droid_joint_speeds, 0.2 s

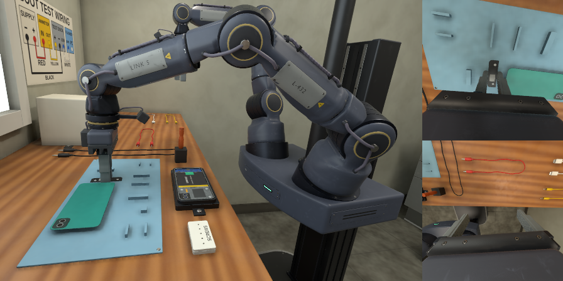R joints -5 -2 -13 91 -20 88 -8, 362 -361 1069, 0 0 -100, 0 -100 0, 110. L joints -19 64 3 53 -23 71 26, 608 12 835, 0 0 -100, 6 100 0, 20. Torso joints 438. Camera 550 571 1085, -33 -90 -27, -94 32 7

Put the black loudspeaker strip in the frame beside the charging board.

[0.00, 0.00, 0.00, 0.00, 0.00, 0.00, 0.00, 0.00, -0.03, -0.09, 0.00, 0.00, 0.02, 0.09, 0.00, 0.86, 0.000]
